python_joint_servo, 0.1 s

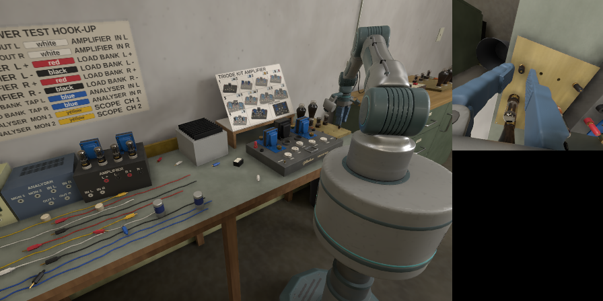R joints 65 65 63 0 51 -50, 330 -641 47, 0 0 -100, 27 96 0, 26. Torso joints 253. Base. Camera -43 697 589, 61 -62 -49, -74 -67 -7
arm.servo_j([1.135, 1.130, 1.108, 0.004, 0.897, -0.865])
arm.gripper.move(0.026)
torso.move(0.253)
base.move(0.000, 0.000, 0.000)

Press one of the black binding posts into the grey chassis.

arm.servo_j([1.137, 1.155, 1.095, 0.004, 0.886, -0.868])
